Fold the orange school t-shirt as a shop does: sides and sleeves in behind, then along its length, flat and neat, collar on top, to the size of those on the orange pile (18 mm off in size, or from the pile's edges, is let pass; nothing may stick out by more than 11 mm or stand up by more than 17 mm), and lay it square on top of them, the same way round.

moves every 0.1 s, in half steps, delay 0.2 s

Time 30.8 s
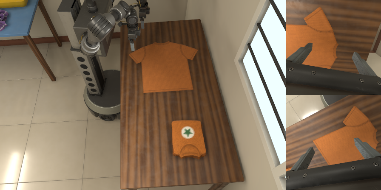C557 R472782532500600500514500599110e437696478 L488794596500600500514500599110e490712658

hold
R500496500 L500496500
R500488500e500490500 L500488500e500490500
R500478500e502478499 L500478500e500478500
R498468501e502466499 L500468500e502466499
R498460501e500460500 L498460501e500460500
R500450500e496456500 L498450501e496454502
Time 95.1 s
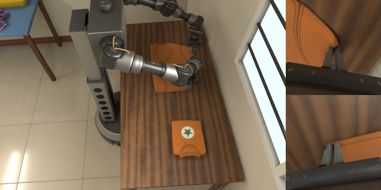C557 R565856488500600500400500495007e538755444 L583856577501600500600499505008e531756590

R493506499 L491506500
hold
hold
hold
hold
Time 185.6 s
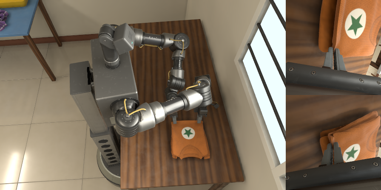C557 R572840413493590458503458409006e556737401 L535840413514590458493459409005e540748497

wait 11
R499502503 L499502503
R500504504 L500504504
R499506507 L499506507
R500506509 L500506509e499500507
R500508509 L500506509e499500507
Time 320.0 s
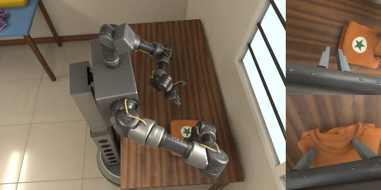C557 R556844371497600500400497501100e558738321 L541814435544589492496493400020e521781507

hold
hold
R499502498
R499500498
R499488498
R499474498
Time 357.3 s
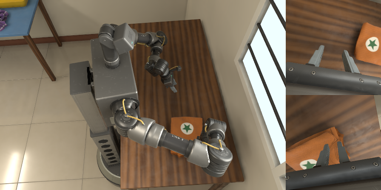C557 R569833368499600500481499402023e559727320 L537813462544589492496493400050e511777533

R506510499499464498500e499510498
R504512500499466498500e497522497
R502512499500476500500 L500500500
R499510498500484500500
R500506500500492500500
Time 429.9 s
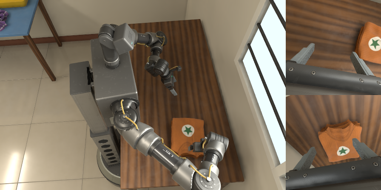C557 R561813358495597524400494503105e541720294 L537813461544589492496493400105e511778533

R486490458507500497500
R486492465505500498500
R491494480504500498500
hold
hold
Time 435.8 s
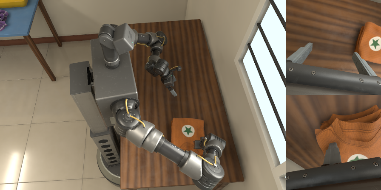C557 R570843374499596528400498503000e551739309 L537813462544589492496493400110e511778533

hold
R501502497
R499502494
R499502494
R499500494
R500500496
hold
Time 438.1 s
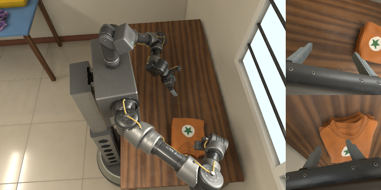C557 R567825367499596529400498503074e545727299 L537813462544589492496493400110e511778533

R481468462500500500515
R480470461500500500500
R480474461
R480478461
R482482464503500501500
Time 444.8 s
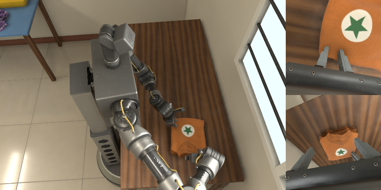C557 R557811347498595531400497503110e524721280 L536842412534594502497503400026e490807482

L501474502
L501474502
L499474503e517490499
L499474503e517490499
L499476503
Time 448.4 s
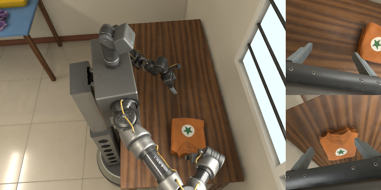C557 R557811347498595531400497503110e525721280 L537812465544589492495493400110e474808518

hold
hold
hold
hold
hold
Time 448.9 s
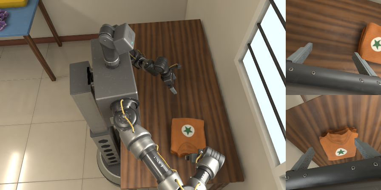C557 R557811347498595531400497503110e525721280 L537812465544589492496493400110e474808518

hold
hold
hold
hold
hold
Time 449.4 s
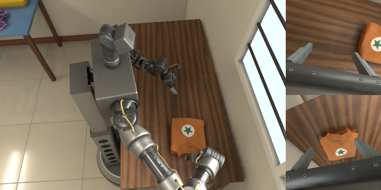C557 R557811347498595531400497503110e525721280 L537812465544589492496493400110e474808518

done
